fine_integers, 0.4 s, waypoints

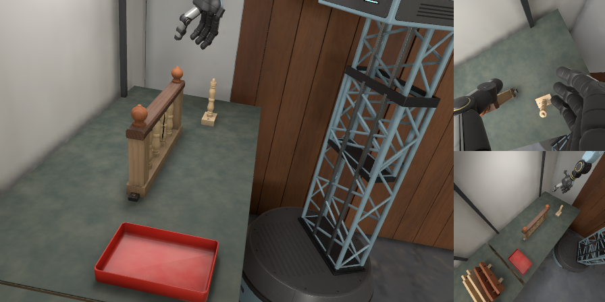R 537 -319 306, 40 -15 -90, -74 -64 -22, 93, tips 0 -61 176, 30 55 178, 0 55 178, -30 55 178. Camera 772 954 571, -28 -83 -49, -96 25 13
53747,-31928,30595,-27191,13202,-6769,9253,0,-6090,17574,3034,5493,17795,0,5493,17795,-3035,5493,17795

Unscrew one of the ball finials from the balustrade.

59792,-18151,32281,-25517,17834,-1559,8662,0,-5594,17597,3034,5393,17795,0,5393,17795,-3034,5393,17795
